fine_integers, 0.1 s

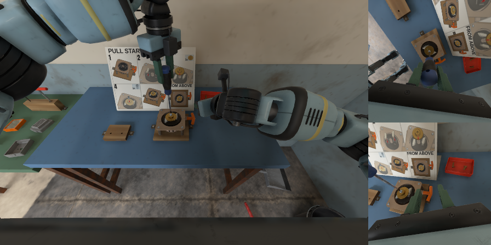R 563 -71 157, 74 28 -62, 35 -94 0, 40. L 575 60 264, 0 -1 -100, 77 -64 1, 33. Base. Head 0 50. Camera 203 0 474, 64 0 -76, 0 -100 0
56295,-7137,15657,-26507,-4836,-12889,4009,57487,5963,26419,28411,13225,-64,3303,0,0,0,-12,8706

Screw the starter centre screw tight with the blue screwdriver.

56283,-7150,15588,-26513,-4833,-12879,4009,57382,6062,26419,24447,19595,-33,2392,-3,10,0,-8,8700
